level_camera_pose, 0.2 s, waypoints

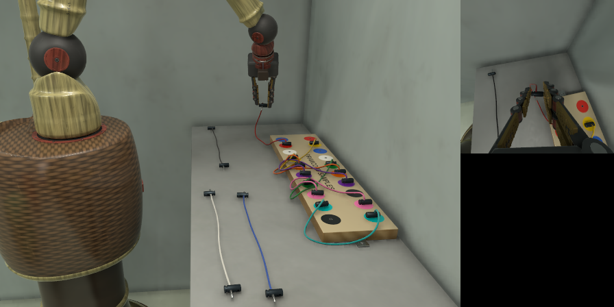R 110 325 1290, 7 85 53, 100 -3 -8, 29. Base. Camera 475, 0 37 93, 100 0 0
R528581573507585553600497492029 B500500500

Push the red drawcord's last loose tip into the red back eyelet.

R542590571500575566600497504027
